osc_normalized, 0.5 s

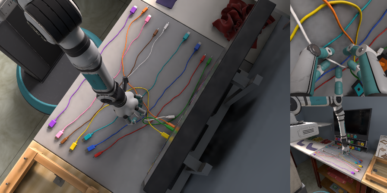R 604 -78 24, 37 7 -93, 85 -43 30, 42, tips 0 -28 147, 28 -9 147, 17 24 147, -17 24 147, -27 -9 147. Base. Camera 748 -245 1274, -11 19 -98, 85 53 1

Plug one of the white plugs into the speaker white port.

[0.011, -0.011, -0.011, 0.000, 0.000, 0.000, 0.61, 0.000, 0.026, -0.001, -0.027, 0.006, 0.000, -0.021, -0.022, 0.000, 0.018, -0.022, 0.000, 0.033, 0.006, 0.000, 0.000, 0.000, 0.000]
